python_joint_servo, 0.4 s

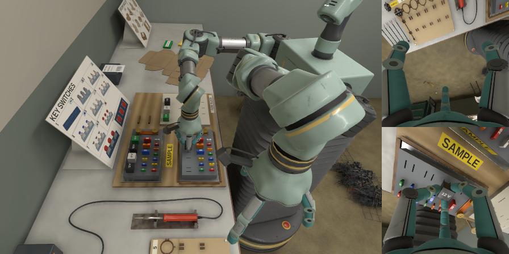R joints 97 8 -101 90 -112 97 -26, 479 32 88, 0 0 -100, -20 -98 0, 25, tips 0 -19 144, 20 10 146, -19 9 146. L joints 114 -10 75 86 -59 -141 61, 430 439 353, 0 0 -100, 0 -100 0, 142, tips 0 82 147, 71 -41 147, -71 -41 147. Torso joints 307. Base. Camera 617 605 754, -17 -69 -70, -98 21 4
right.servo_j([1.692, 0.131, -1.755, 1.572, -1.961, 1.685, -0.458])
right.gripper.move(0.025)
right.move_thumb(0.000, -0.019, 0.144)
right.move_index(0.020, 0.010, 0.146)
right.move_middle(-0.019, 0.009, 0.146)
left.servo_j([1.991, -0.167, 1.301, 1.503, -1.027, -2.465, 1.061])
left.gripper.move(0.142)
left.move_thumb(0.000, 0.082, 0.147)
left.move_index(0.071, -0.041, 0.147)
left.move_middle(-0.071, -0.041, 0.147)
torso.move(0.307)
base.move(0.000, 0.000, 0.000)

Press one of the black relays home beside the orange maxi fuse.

right.servo_j([1.688, 0.125, -1.758, 1.573, -1.969, 1.677, -0.460])
right.gripper.move(0.010)
right.move_thumb(0.000, -0.015, 0.143)
right.move_index(0.007, 0.006, 0.141)
right.move_middle(-0.008, 0.006, 0.141)
